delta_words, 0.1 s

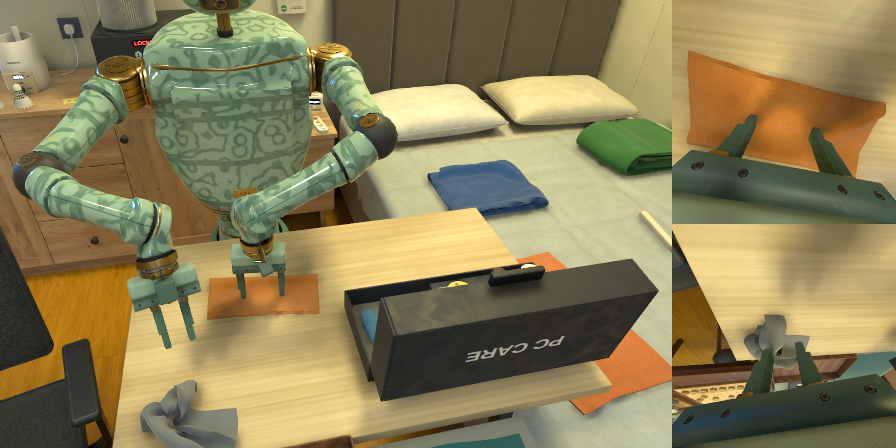R -275 697 610, 20 90 -39, 89 0 45, 31. L -161 795 829, 0 100 0, -100 0 -9, 73. Base. Camera 811, 0 59 81, 100 0 0

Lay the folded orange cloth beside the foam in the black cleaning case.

R right 0 L down 3 B500500500
